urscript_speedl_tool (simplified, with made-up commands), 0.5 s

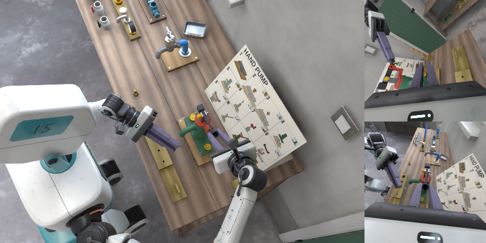R 120 1105 390, -31 64 70, 92 0 40, 22. L -16 1203 382, 81 36 -45, -56 70 -44, 12. Base. Camera 1375, 1 93 37, 100 -1 0

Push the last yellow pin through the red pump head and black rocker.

right: speedl(in_tool([0.000, 0.000, 0.000, 0.00, 0.00, 0.00]), a=5)
right: rq_move(232)
left: speedl(in_tool([0.031, -0.076, 0.002, 0.45, 0.12, 0.53]), a=5)
left: rq_move(255)
set_base([0.000, 0.000, 0.000])
